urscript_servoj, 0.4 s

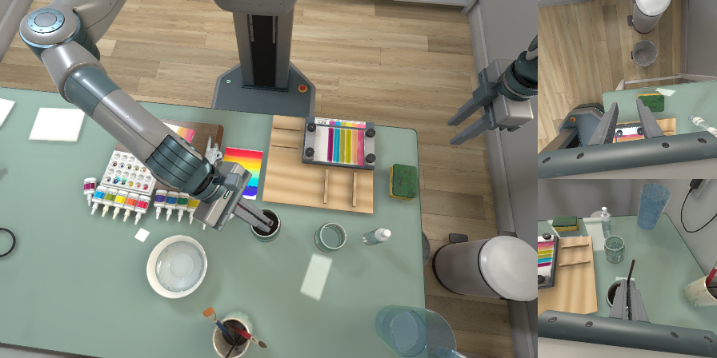R joints 95 13 -96 70 -73 49 -18, 762 118 136, 21 59 -78, 94 -34 0, 5. L joints 132 77 -122 103 -79 97 -64, 496 543 178, 0 0 -100, 100 4 0, 40. Torso joints 555. Base. Camera 863 145 770, -31 -5 -95, -12 99 -1
servoj([1.6581, 0.2215, -1.6765, 1.2249, -1.2687, 0.8583, -0.3078]) # right
rq_move(246) # right
servoj([2.3082, 1.3394, -2.1304, 1.7977, -1.3821, 1.6904, -1.1113]) # left
rq_move(175) # left
set_torso([0.555])
set_base([0.000, 0.000, 0.0000])

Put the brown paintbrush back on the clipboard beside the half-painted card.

servoj([1.6746, 0.2356, -1.6987, 1.3076, -1.3054, 0.8263, -0.2265]) # right
rq_move(255) # right
servoj([2.3083, 1.3387, -2.1303, 1.7985, -1.3819, 1.6907, -1.1100]) # left
set_base([0.000, 0.000, 0.0003])
